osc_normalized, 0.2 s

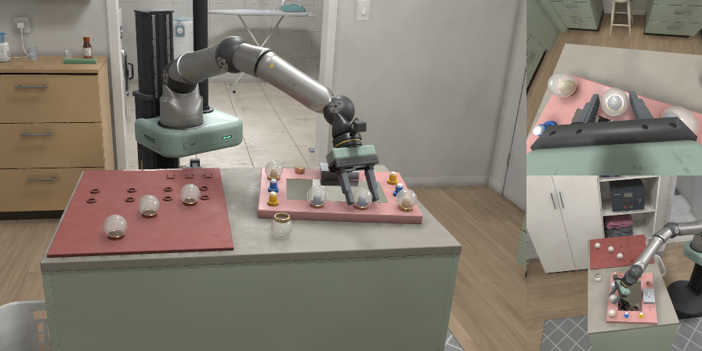R 878 -25 50, 61 -20 -77, -32 -95 0, 55. Base. Camera 1679 -988 563, -72 60 -35, 63 78 3

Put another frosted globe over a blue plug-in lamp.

[-0.006, 0.001, 0.094, 0.000, 0.000, 0.000, 0.01, 0.000, 0.000, 0.000]
